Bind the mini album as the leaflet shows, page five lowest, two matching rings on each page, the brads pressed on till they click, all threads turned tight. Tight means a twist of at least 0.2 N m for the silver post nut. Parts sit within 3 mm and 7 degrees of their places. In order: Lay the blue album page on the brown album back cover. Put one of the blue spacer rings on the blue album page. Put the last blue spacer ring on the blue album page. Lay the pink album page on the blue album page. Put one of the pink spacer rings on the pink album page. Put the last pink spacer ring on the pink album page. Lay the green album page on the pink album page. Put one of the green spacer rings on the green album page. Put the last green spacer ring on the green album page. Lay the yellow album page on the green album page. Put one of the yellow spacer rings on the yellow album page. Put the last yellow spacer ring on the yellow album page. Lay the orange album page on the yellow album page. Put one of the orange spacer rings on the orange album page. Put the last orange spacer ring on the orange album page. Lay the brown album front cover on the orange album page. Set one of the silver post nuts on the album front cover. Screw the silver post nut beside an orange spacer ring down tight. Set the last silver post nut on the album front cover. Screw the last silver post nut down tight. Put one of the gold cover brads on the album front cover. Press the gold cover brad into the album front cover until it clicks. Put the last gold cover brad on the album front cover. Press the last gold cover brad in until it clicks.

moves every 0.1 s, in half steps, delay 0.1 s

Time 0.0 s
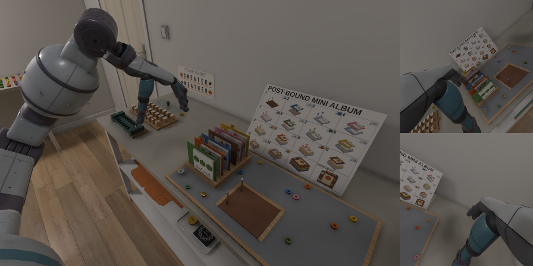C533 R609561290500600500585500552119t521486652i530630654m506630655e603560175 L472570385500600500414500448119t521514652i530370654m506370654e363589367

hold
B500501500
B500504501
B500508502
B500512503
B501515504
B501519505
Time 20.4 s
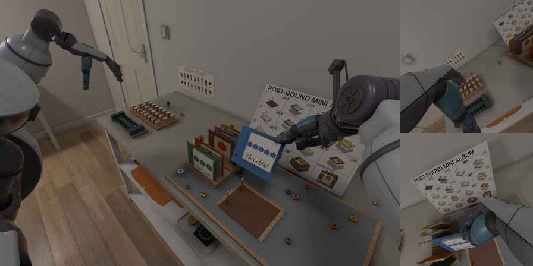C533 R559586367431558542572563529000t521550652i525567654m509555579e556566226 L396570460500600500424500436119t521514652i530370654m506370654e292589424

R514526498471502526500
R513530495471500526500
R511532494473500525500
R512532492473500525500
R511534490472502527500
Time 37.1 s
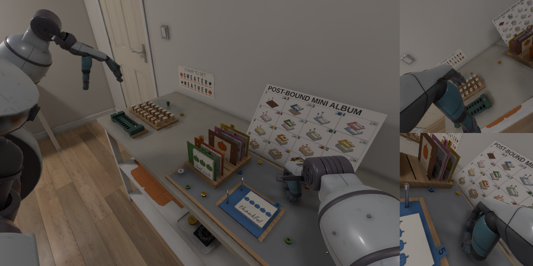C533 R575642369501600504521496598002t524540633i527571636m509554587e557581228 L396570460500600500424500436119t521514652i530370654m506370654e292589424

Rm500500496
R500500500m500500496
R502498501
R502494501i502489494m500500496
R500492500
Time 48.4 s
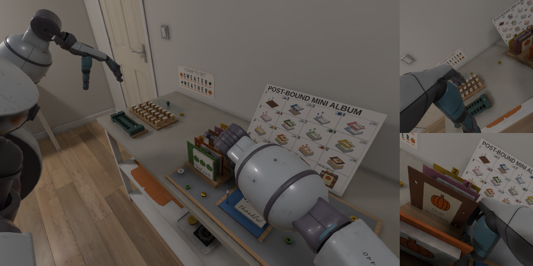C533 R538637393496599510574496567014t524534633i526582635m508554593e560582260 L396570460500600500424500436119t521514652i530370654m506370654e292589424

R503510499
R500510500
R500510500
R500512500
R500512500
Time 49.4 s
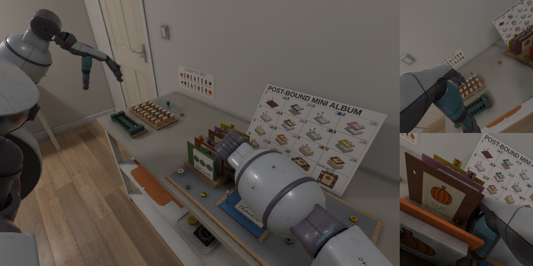C533 R538642393496599510574496567014t524534633i526582635m508554593e560585260 L396570460500600500424500436119t521514652i530370654m506370654e292589424

hold
Rt500502500i500498500
Rt500505500i501495500
hold
Ri501495500
Ri500495500
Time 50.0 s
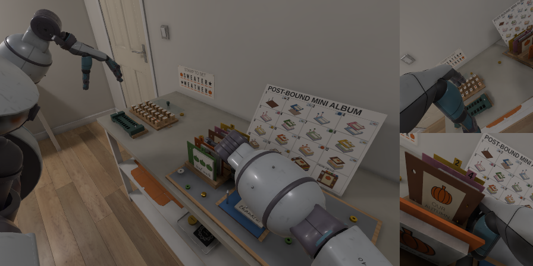C533 R538642393496599510574496567007t524539633i527578635m508554593e560585260 L396570460500600500424500436119t521514652i530370654m506370654e292589424

Rt500501500i500495500
Rt500501500i500495500
Rt500503500i501495500
Rt500504500i500498500
Rt500501499i500499499m500500499
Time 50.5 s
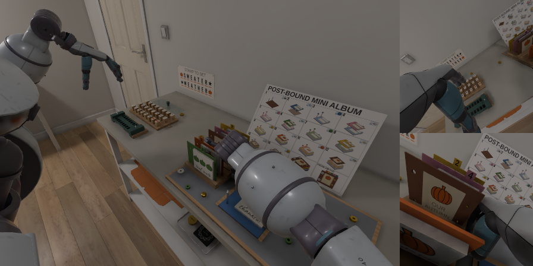C533 R538642393496599510574496567003t524540634i527572636m508554593e560585260 L396570460500600500424500436119t521514652i530370654m506370654e292589424

Rt500503498i500497498m500500497
Rt500502498m501499496
Rt500503499i501496498m501500496
Ri501496498m500500496
Rt500504499i501495498m500500496
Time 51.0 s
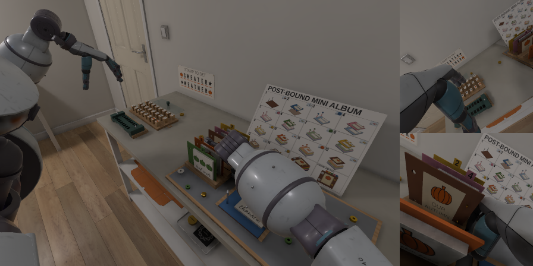C533 R538642393496599510574496567002t524541633i527572635m509554588e560585260 L396570460500600500424500436119t521514652i530370654m506370654e292589424

Rm500500496
Rt501505498i501494497m500500496
hold
Rm500500496
hold
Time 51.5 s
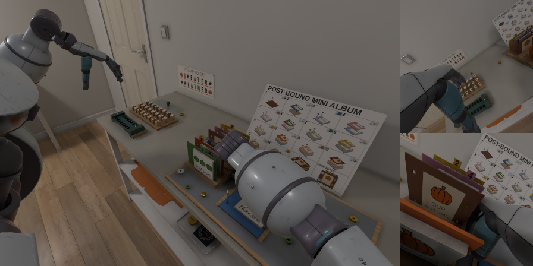C533 R538642393496599510574496567002t524541633i527572635m509554582e560585260 L396570460500600500424500436119t521514652i530370654m506370654e292589424

hold
R513502495m500501498e501492492
R526502492
R535500490
R534500489
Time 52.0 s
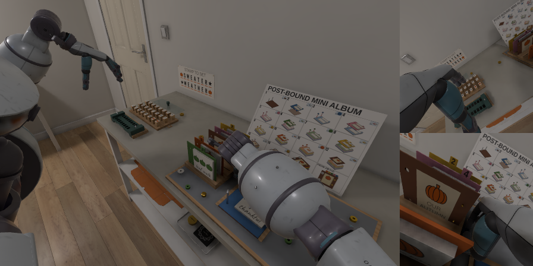C533 R542642392496599510574496567002t525541633i527572635m509555579e560584257 L396570460500600500424500436119t521514652i530370654m506370654e292589424

R531500490
R526500492
R517500497
hold
hold
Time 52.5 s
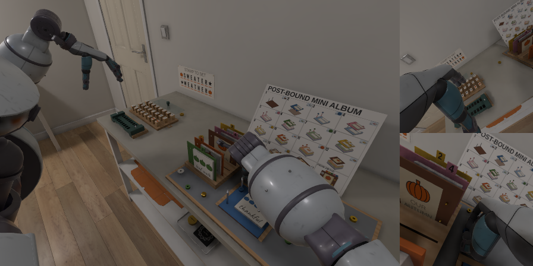C533 R547642390496599510574496567002t525541633i527572635m509555579e560584254 L396570460500600500424500436119t521514652i530370654m506370654e292589424

hold
Rt500503499i500497499
Rt500500499i500499500
Rt500499500i500501500
hold
Rt500498500i500502500
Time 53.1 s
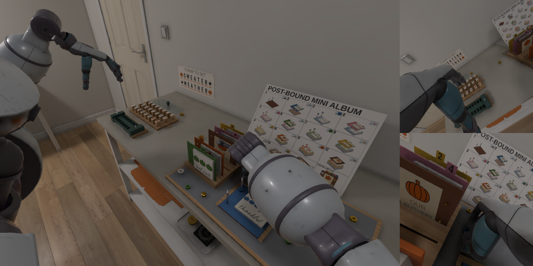C533 R547642390496599510574496567003t525540633i527572635m509555579e560584254 L396570460500600500424500436119t521514652i530370654m506370654e292589424

Rt500497500i499505500m500499504
Rt500494500i499508500m500499508
Rt500494501i499509500m500498509
Rm500500508
Rt500499500m500500506
Rm500501504
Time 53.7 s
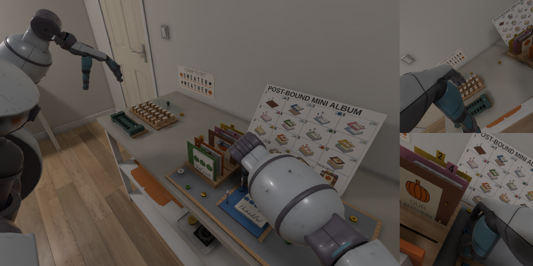C533 R547642390496599510574496567014t525533633i526582635m509554589e560584254 L396570460500600500424500436119t521514652i530370654m506370654e292589424

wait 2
Rm500500501
R498500499498500499500
R497500501494500495500
R495500502491500491500
R495500502490500489500e500484529
